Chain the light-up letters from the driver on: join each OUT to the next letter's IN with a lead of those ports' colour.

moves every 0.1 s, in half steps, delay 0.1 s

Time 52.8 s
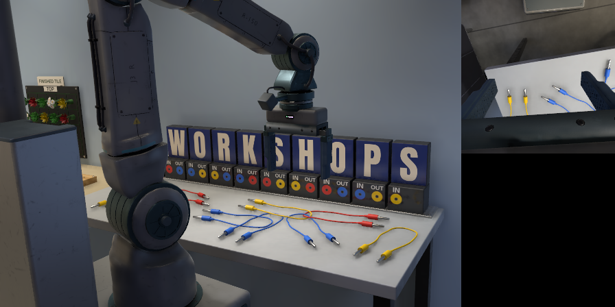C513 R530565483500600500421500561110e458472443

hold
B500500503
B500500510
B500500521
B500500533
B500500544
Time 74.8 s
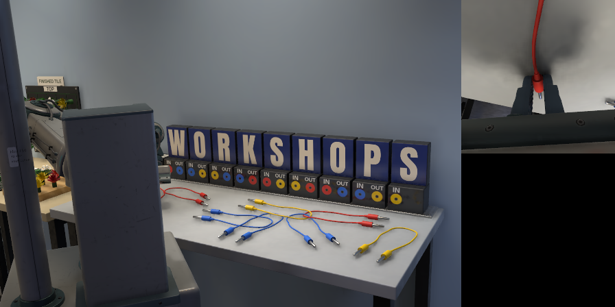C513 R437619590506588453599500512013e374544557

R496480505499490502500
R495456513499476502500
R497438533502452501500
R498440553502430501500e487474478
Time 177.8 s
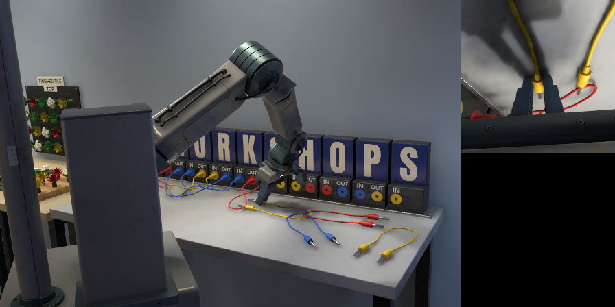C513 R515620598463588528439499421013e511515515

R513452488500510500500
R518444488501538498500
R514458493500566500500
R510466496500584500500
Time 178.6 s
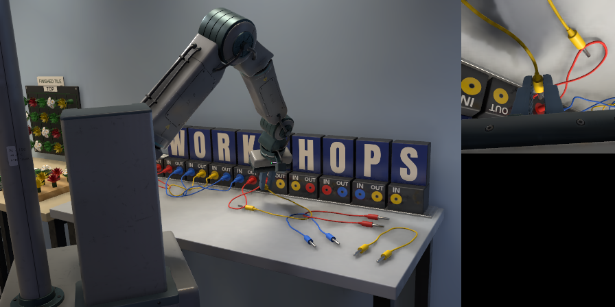C513 R519607596490588546402499480013e496496510

R510512519500582500500
R516512519499572502500
R518510520499560502500
R516510519500540500500
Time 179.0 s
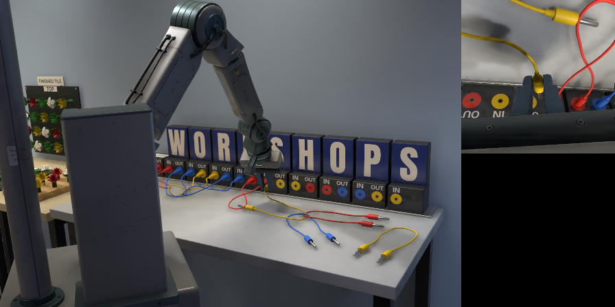C513 R521609598516588544407499536013e480490524

R516510519501522498500
R510506513
hold
R499500502
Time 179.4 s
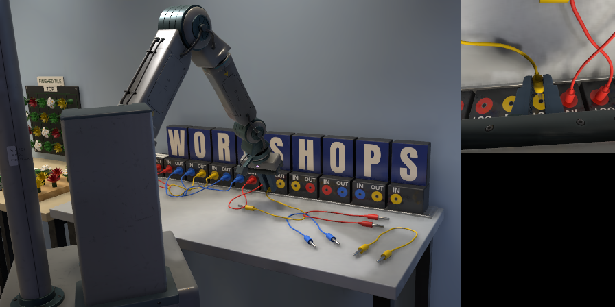C513 R524611602525588540416500554013e474491533

hold
hold
R504500506500502500500
R508502512
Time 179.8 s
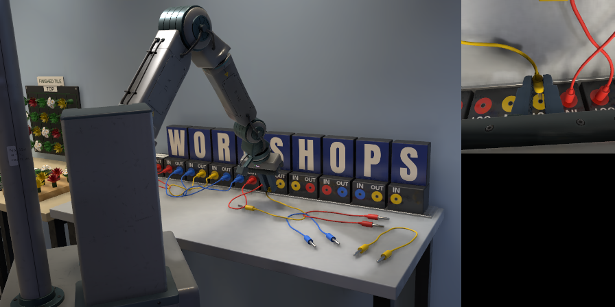C513 R524611602525588540416500554013e474492533

R512502520
R512502520
R513500522
R513500520
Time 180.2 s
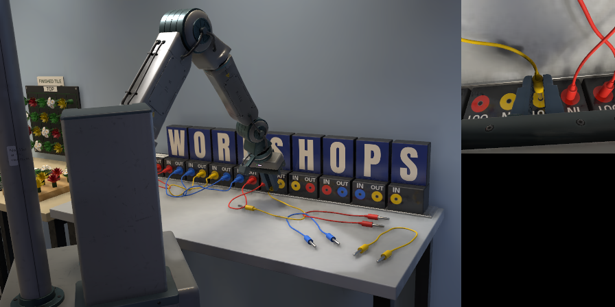C513 R526612605525588540416500554013e474493536

R513500520
R512500518
R512498518
R510498517
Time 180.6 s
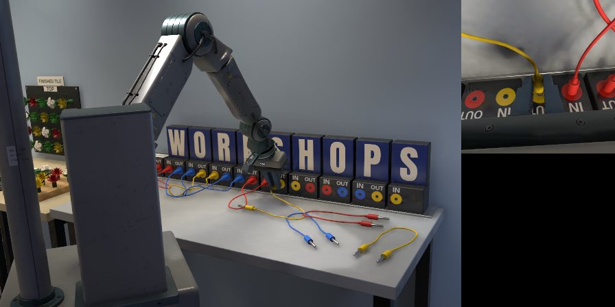C513 R529612609525588539416500554013e475495539

R512498518
R513500520
R513500520
R513498520
